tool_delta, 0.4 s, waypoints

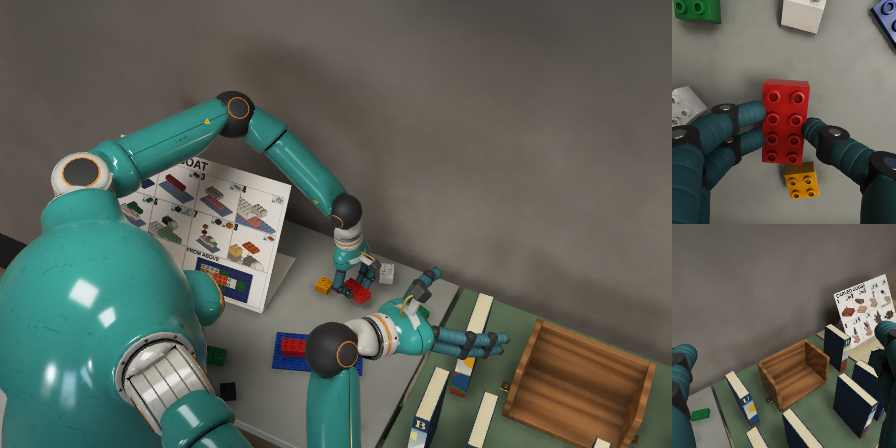R 238 903 805, 82 21 53, 53 4 -84, 126, tips 0 -75 146, 12 74 147, -12 74 147. L 125 1380 1281, 17 99 2, -72 14 -68, 25, tips 0 21 144, 12 -21 146, -12 -21 146. Base. Camera 1439, 4 68 73, 100 -6 0

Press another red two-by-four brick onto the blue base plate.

R500500500500500500500 L541584474509509449485t500469484i500525490m500525490 B500500500
